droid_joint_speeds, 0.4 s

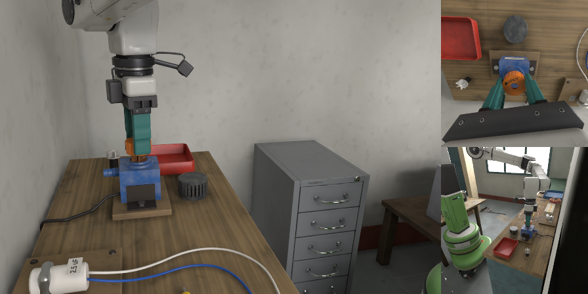R joints -30 78 104 90 -78 -76 -76, 779 -148 892, 0 0 -100, -22 98 0, 42. Torso joints 485. Camera 789 489 1100, -23 -92 -32, -97 24 2

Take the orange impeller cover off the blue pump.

[-0.25, 0.12, 0.12, 0.14, -0.08, 0.10, 1.10, 0.68, 0.000]
